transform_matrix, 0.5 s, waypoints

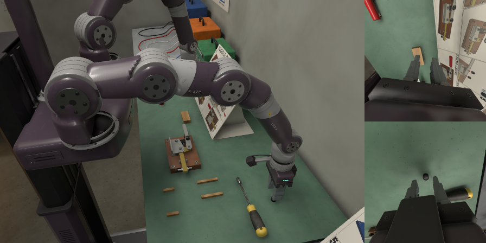R 563 -182 46, 0 0 -100, -11 -99 0, 37. L 392 381 131, 0 0 -100, 94 -35 0, 28. Base. Camera 213 -693 758, 10 80 -59, 99 -16 -6
right matrix: 0.994 -0.108 0.004 0.563 -0.108 -0.994 -0.001 -0.182 0.004 0.000 -1.000 0.046; gripper: 0.037
left matrix: 0.346 0.938 -0.001 0.392 0.938 -0.346 -0.003 0.381 -0.003 0.001 -1.000 0.131; gripper: 0.028
base: 0.000 0.000 0.000

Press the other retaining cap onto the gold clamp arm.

right matrix: 0.994 -0.108 0.010 0.565 -0.108 -0.994 0.004 -0.184 0.010 -0.005 -1.000 0.017; gripper: 0.036
left matrix: 0.346 0.938 0.001 0.392 0.938 -0.346 -0.004 0.381 -0.003 0.002 -1.000 0.131
